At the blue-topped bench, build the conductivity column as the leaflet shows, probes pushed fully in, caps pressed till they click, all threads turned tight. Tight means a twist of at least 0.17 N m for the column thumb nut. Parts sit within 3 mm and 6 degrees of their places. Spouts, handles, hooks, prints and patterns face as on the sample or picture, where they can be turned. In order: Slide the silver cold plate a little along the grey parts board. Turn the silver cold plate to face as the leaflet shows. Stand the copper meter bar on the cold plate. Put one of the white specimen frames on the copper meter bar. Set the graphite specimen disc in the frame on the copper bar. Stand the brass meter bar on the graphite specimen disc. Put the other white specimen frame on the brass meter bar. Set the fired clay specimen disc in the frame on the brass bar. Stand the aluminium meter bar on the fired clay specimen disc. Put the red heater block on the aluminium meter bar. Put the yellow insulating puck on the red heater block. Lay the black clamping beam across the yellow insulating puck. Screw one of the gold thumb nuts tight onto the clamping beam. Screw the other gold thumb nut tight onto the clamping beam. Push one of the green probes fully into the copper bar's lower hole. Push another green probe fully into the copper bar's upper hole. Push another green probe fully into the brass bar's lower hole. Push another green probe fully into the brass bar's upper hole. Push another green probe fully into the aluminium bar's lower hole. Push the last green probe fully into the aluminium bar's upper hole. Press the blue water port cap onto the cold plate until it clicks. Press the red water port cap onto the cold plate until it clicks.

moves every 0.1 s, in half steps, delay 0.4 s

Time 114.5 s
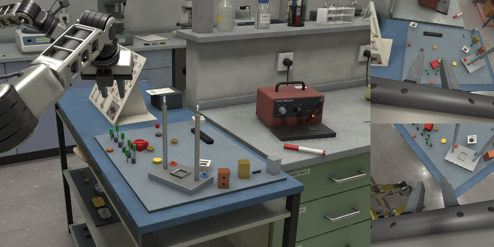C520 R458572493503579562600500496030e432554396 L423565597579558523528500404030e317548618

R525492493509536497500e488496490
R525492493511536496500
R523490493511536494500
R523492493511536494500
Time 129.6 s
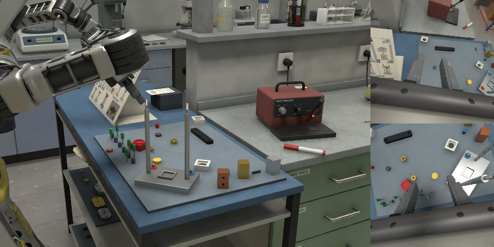C520 R467592557549584524543500410070e468544479 L441565629579557522527500404030e335549649

R533486462487470516500
R534490447485472516500
R535492434481476518500e495504463
R534496425477484519500e494498472
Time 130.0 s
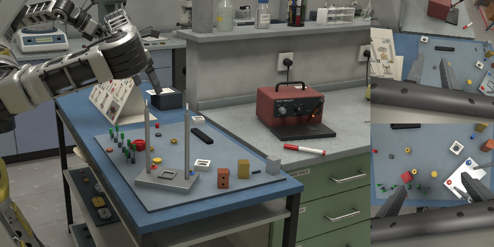C520 R474585556532591526562500422104e468544473 L441565629579557522527500404030e335549649

R533498424475492520500
R528498432477500519500
R522498445480506516500
R513500467485506512500
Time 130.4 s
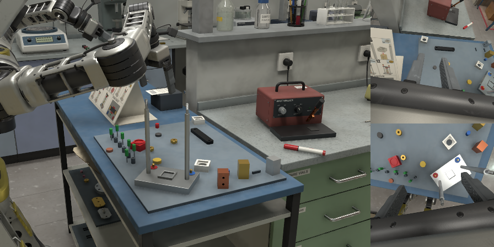C520 R481583544515597518576500435104e468546465 L441565629579557522527500404030e335549649

R508500482489506506500
hold
hold
R500500500500500500500
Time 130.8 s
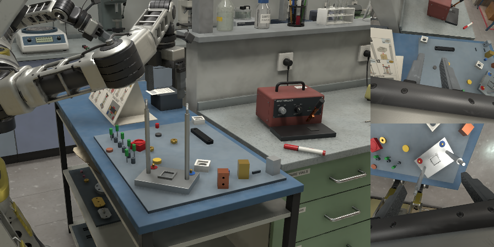C520 R487582531502600503576501434104e467547462 L441565629579557522527500404030e335549649

hold
R500502500
R500510500
R500522500
R500540500
R498556501
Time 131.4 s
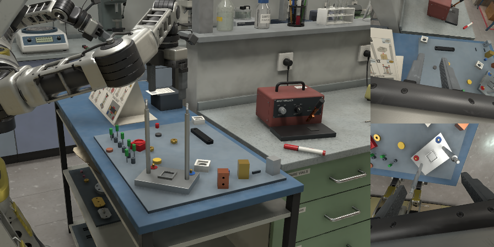C520 R488582529500600500574500433104e467546463 L441565629579557522527500404030e335549649

R498566501
R500566500
R500558500500494500500
R500546500500488500500
